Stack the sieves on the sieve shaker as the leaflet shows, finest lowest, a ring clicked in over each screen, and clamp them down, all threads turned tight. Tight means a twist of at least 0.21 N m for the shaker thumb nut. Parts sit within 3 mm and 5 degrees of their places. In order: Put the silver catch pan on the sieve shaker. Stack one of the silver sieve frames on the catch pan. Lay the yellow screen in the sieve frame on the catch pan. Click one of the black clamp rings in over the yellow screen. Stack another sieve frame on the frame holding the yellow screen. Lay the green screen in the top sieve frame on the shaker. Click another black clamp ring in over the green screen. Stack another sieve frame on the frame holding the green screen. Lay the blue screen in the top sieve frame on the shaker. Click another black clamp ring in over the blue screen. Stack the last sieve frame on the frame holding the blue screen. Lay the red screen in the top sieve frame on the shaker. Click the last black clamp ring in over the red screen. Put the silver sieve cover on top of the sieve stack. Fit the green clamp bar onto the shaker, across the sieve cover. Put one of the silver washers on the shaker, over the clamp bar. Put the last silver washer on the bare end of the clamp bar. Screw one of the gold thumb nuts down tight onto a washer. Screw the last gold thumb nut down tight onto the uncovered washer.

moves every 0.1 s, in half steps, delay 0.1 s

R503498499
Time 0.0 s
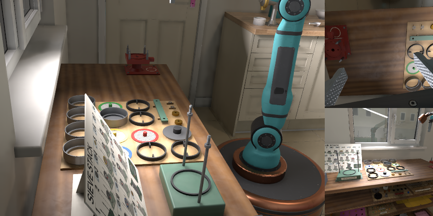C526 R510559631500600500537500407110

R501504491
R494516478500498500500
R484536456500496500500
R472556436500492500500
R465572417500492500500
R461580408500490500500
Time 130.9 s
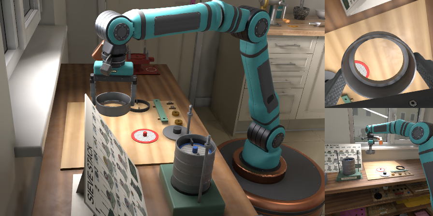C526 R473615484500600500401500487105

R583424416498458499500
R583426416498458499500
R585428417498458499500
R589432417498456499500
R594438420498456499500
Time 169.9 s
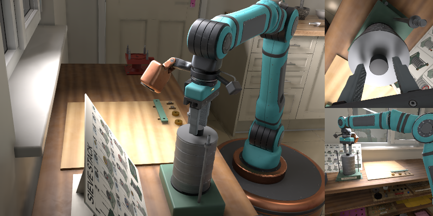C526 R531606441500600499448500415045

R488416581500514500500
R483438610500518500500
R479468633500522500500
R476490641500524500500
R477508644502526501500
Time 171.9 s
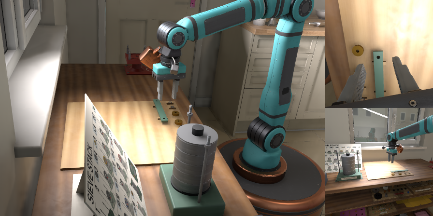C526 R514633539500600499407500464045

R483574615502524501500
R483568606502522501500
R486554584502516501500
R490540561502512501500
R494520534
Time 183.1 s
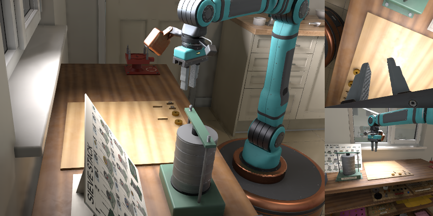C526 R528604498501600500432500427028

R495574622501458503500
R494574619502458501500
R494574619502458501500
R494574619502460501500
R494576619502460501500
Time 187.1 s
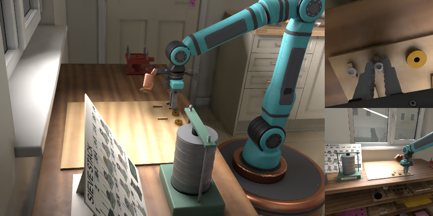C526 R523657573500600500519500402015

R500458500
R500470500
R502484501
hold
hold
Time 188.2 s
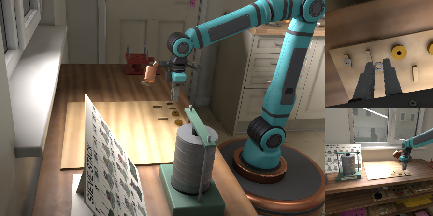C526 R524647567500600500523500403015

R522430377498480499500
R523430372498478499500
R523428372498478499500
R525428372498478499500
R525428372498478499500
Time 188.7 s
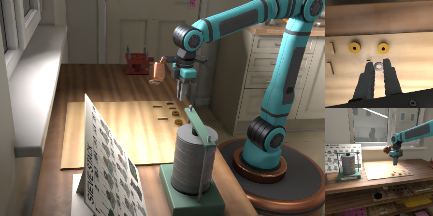C526 R529633541500600501538501407015

R525428372498478499500
R523428372498478499500
R523428372498478499500
R524430371498478499500
R524430371498478499500
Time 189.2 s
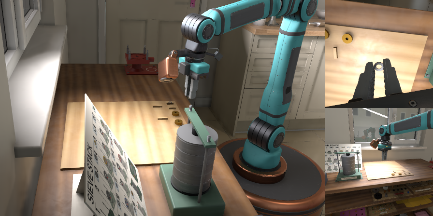C526 R533618514500600500552500415015

R522430370498478499500
R520434369498478499500
R517438367498478499500
R513444365498478499500
R512448364498478499500
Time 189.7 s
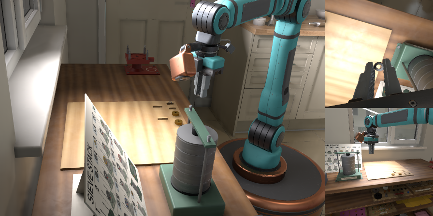C526 R537604487500600500565500424015

R506456361498476499500
R503462359500476500500
R499468357500478500500
R495474356500478500500
R493480355498478499500
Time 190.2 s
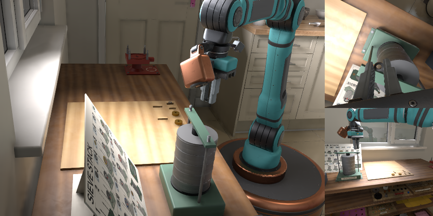C526 R538596457500600501577500436015

R490486358498478499500
R488492361498478499500
R486496372498480499500
R487498398500484500500
R491500428500488500500
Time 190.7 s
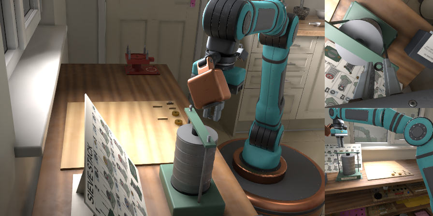C526 R536594428500600500586500449015

R495498460
hold
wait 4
R500496504
hold
hold
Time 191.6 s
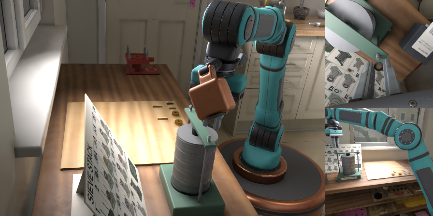C526 R535594420500600500588500452015

R500508504
R500522504
R500532504
R501532505
R502524504
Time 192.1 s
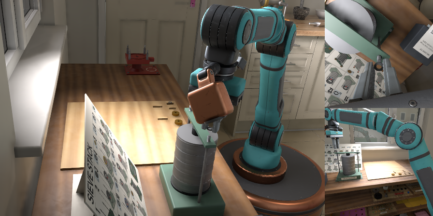C526 R534597421500600500588500452015

R502516504
R501508503
R501504503
hold
hold
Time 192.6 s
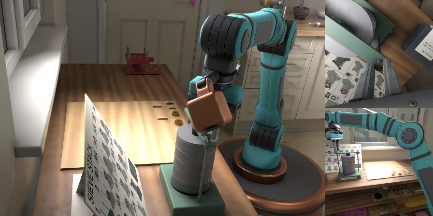C526 R534601421500600500588500452015

hold
R501502503
R501508503
R501512503
R501512503
hold
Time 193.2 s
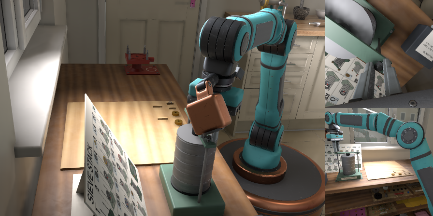C526 R534603421500600500588500452015

R501502503500500500512
hold
hold
hold
hold
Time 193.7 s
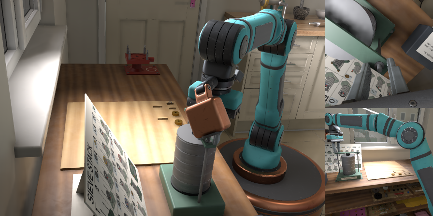C526 R534604421500600500588500452027

hold
R502478504
R501456505
R503422515500502500500
R504406533500504500500
R507428571500510500500
R513466609500516500500
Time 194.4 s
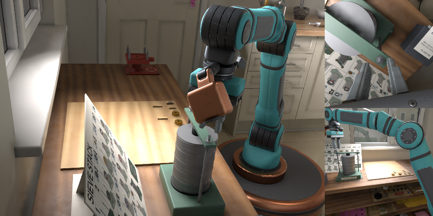C526 R534594423500600500587500451027

R516506636500520500500
R517526643500520500500
R514536644500520500500
R512540643500520500500
R509540644500522500500
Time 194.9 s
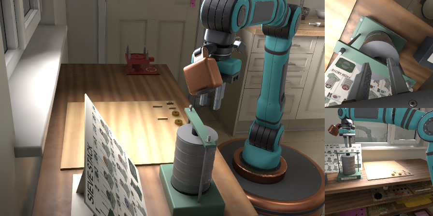C526 R537594448501600500580500441027

R506542642500522500500
R500544641500522500500
R495548640499520502500
R492550638501520503500
R489552639502520501500
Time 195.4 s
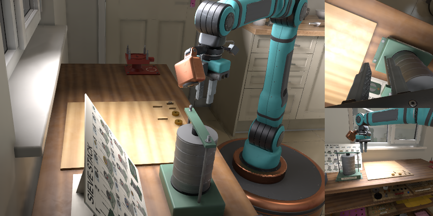C526 R538604477501600499570499429027

R486556637502520501500
R482558635500520500500
R480558634500520500500
R479558633502522501500
R476558634502522501500
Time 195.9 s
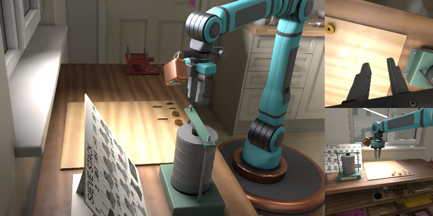C526 R535616505501600499559499419027

R478558635502520501500
R476558634502520501500
R479558633502520501500
R477560632502520501500
R477560632502520501500
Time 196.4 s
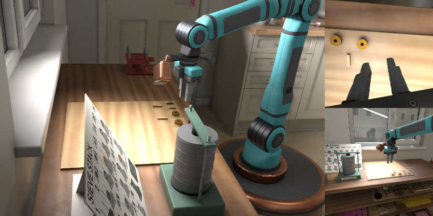C526 R530629533501600499546499411027

R476560634502520501500
R477560632502520501500
R479558633502520501500
R477558632502520501500
R477556628502520501500
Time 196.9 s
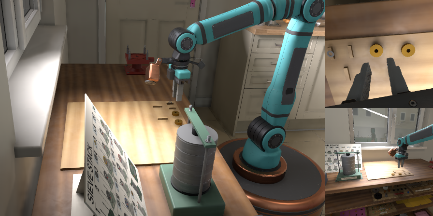C526 R525642560501600499532499405027

R480552620502520501500
R482542596502516501500
R488528569502510501500
R491514539
hold
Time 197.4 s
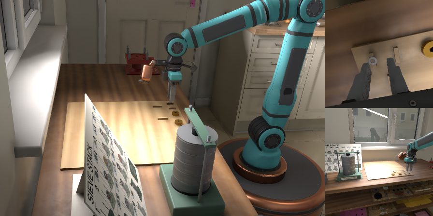C526 R521653583501600499519499402027

R500500504502500501500
hold
hold
hold
R503498499
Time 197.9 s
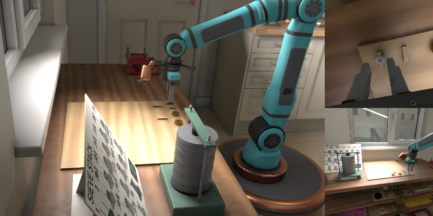C526 R520653585501600500519500402027

R504498498
hold
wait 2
R504508498
R504518498
R504524498
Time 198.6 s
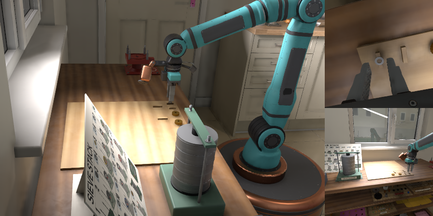C526 R521654585501600500519500402027

R503522499
R503514499
hold
hold
hold
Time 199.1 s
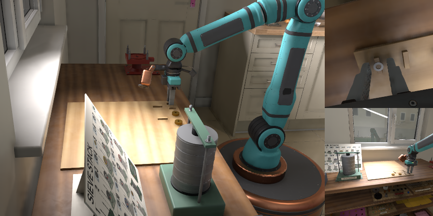C526 R521658585501600500519500402027

R500498500500500500485
hold
hold
hold
R503490499
R503474499500500500495
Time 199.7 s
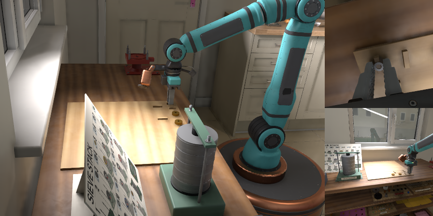C526 R521658585501600500519500402015

R503460499
R502454501
R502462501
hold
hold
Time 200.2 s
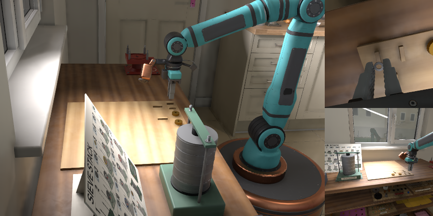C526 R521651585501600500519500402015

hold
hold
R503490483501498503500
R503480463501494503500
R505464431500490500500
R507452405500484500500
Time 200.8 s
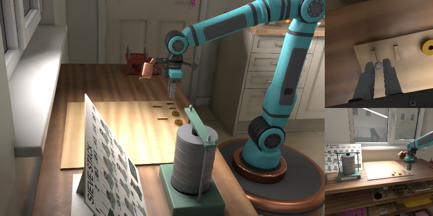C526 R521649581500600500521500402015

R507442384498482499500
R508438373498480499500
R508436371498480499500
R509436369498478499500
R509436369497478501500
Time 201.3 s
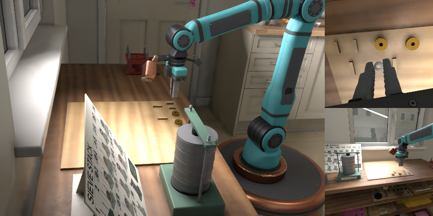C526 R522637557500600501533501406015

R509436369498478499500
R509436369498480499500
R509434369498480499500
R509436369498480499500
R509436369498478499500
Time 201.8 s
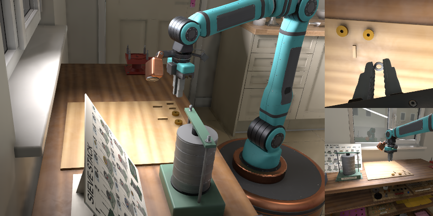C526 R524624530500600501548501412015

R507436368498478499500
R507436368498478499500
R507436368498478499500
R509436369498478499500
R508436371498480499500
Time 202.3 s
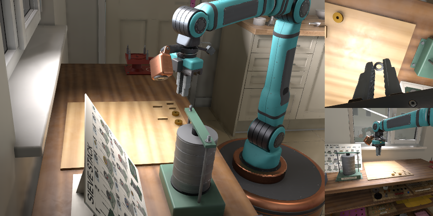C526 R525611502500600500561500421015

R508436371498480499500
R508434371498480499500
R508436371498478499500
R507438375500480500500
R506446386500480500500
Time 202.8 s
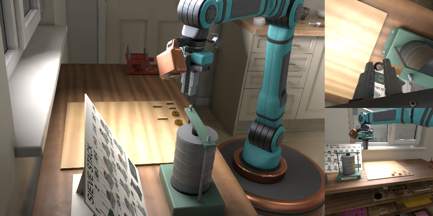C526 R526598475500600500572500431015

R505468415500486500500
R503492446498490499500
R502504476
hold
hold
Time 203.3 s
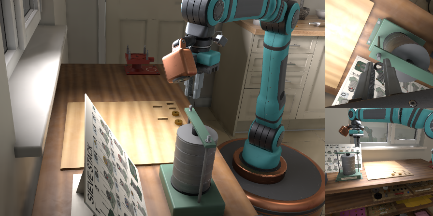C526 R527594460500600500578500437015

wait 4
R501496505
hold
hold
R500498504
hold
hold
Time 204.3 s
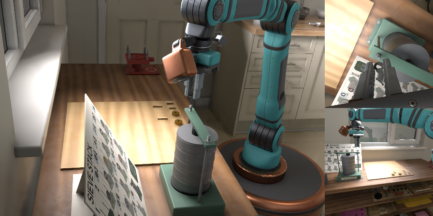C526 R527594460500600500578500437015

R501508503
R502520504
R502532504
R502534504
R501526503
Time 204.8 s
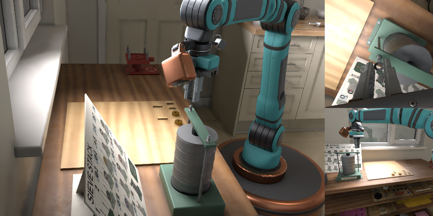C526 R527597460501600500578500437015

R501516503
R501506503
R501504503
hold
hold
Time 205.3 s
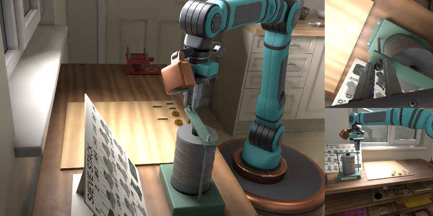C526 R527601460500600500578500437015

hold
hold
R501502503
R501508503
R501512503
R501512503
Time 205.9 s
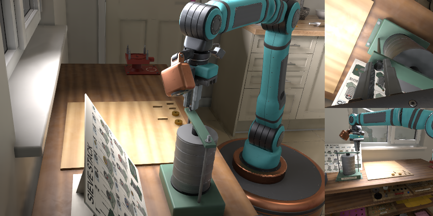C526 R527602460500600500578500438015

hold
R502502504499500502512
hold
hold
R502496501500500500500
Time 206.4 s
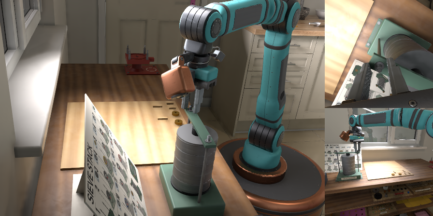C526 R527604460500600500578500437027

hold
hold
hold
hold
R501480503
R501458505
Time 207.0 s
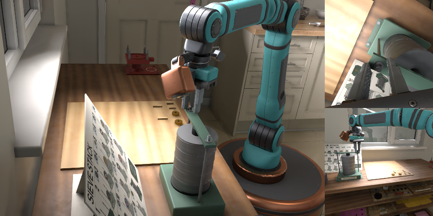C526 R527604460500600500578500437027

R508428514500496500500
R519412527500490500500
R542428554500476500500
R563458580500464500500
R574486600500456500500
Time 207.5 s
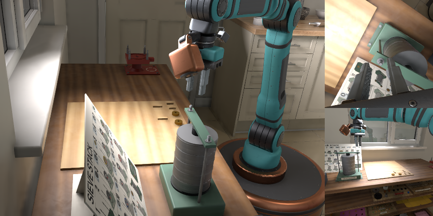C526 R531591465500600500583500444027

R573502606500452500500
R559518606500452500500
R545534602500452500517
R524550599500452500500
R507566596501452498500
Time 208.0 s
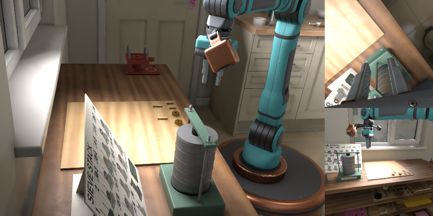C526 R543594486500600500597500475040

R488578592501452498500
R478588591500452500500
R473594591500452500500
R471594590500452500500
R471596590500452500500
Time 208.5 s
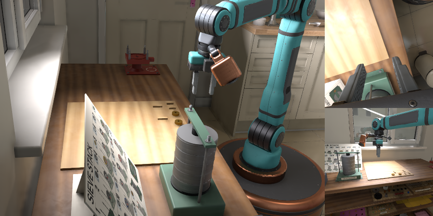C526 R540612505500600500599500511044

R470594589500452500500
R471594590500452500500
R471594590500452500500
R470596589502452501500
R471596587502452501500
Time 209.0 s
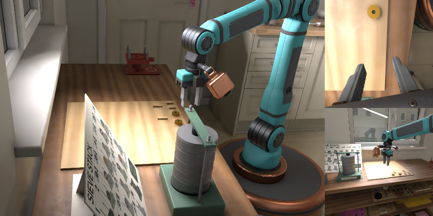C526 R534632523501600499590500545044

R473592584502454501500
R476584578500458500500
R480566562500468500500
R486546545500476500500
R492524526
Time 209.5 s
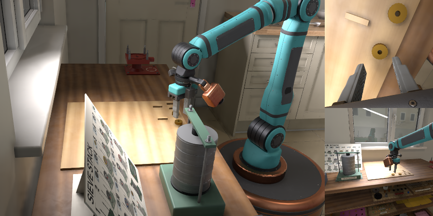C526 R529650539501600500572500569044

hold
hold
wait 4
R501498498
hold
hold
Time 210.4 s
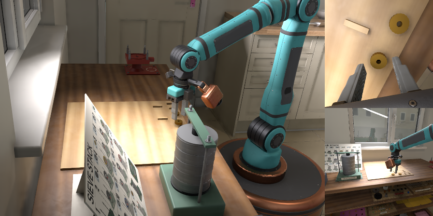C526 R528652541501600500569499572044

R503498499
hold
hold
R502512501
R502524501
R503534502
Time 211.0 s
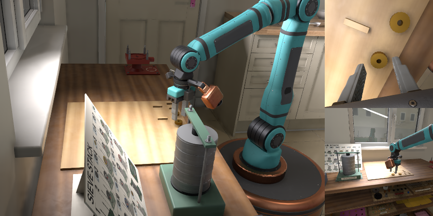C526 R528653541501600500569500572044

R502532501
R503522502
hold
R502502501499500502500
hold
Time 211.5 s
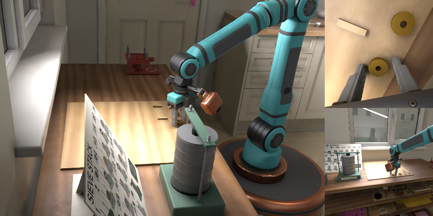C526 R528659541501600500569499572044

R500498500499500502476
hold
hold
hold
hold
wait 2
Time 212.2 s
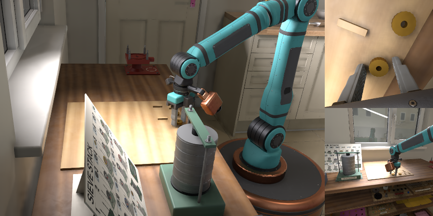C526 R528659541500600500569500572043

hold
R502490501
R502474501
R502460501
R502454501
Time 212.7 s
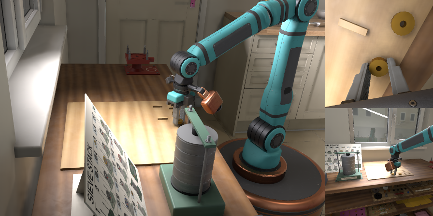C526 R528657541500600500569500572029

R502462501
hold
hold
R502496501
hold
hold
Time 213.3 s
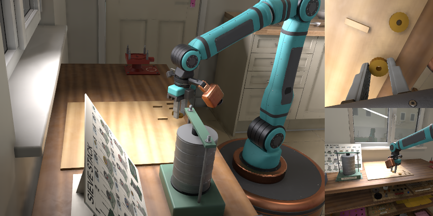C526 R528651541500600500569500572029

R504488486500494500500
R507476467500488500500
R514458436502476501500
R518446413500468500500
R520434394500462500500
R522428386498460499500
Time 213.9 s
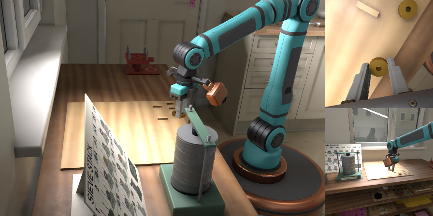C526 R530646533500600500561500579029

R522426381500458500500
R523424380498456499500
R523426380498456499500
R523424380498456499500
R525424381500456500500
